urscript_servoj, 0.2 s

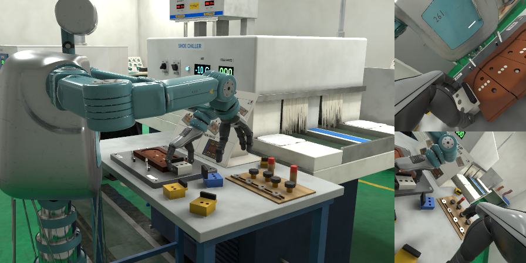R joints 96 82 -84 109 97 -57 -9, 476 -364 153, 0 0 -100, 82 57 0, 96, tips 15 -21 118, 21 115 119, 4 115 120. L joints 87 -15 -93 44 118 -93 -107, 406 -100 40, 0 1 -100, 97 25 0, 51, tips 15 -12 124, 21 -78 125, 4 -79 125. Torso joints 291. Base. Camera 66 -1257 442, 32 92 -23, 95 -32 1
servoj([1.6726, 1.4394, -1.4704, 1.9063, 1.6873, -0.9902, -0.1612]) # right
rq_move(0) # right
set_thumb([0.015, -0.021, 0.118]) # right
set_index([0.021, 0.115, 0.119]) # right
set_middle([0.004, 0.115, 0.120]) # right
servoj([1.5205, -0.2625, -1.6182, 0.7709, 2.0558, -1.6315, -1.8602]) # left
rq_move(119) # left
set_thumb([0.015, -0.012, 0.124]) # left
set_index([0.021, -0.078, 0.125]) # left
set_middle([0.004, -0.079, 0.125]) # left
set_torso([0.291])
set_base([0.000, 0.000, 0.0000])

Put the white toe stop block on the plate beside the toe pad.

servoj([1.6723, 1.4388, -1.4705, 1.9052, 1.6877, -0.9901, -0.1619]) # right
set_thumb([0.016, -0.021, 0.117]) # right
set_index([0.021, 0.116, 0.118]) # right
set_middle([0.004, 0.115, 0.119]) # right
servoj([1.5173, -0.2653, -1.6187, 0.7643, 2.0531, -1.6312, -1.8638]) # left
rq_move(117) # left
set_thumb([0.015, -0.011, 0.124]) # left
set_index([0.021, -0.079, 0.125]) # left
set_middle([0.004, -0.080, 0.125]) # left
set_base([0.000, 0.000, 0.0002])
